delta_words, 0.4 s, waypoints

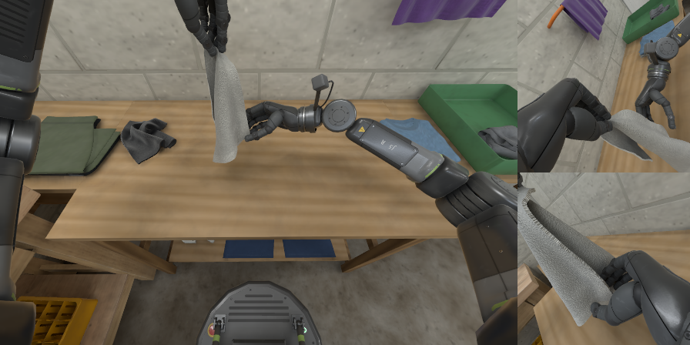R -33 332 372, -85 38 -37, -40 0 92, 35, tips 15 22 124, 21 72 125, 4 72 125, -13 73 121, -28 74 109. L -75 143 383, 11 97 23, -82 22 -53, 0, tips 12 -37 125, 17 -54 126, 2 -52 126, -13 -47 121, -28 -49 109. Base. Head 0 46. Camera 1270, 0 81 59, 100 0 0

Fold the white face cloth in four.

R right 0 close 10t500506500i500494500m500494500r500493500l500493500 L right 0 close 1t506467485i503519492m502510495r500500500l500500500 B500500500 E499500
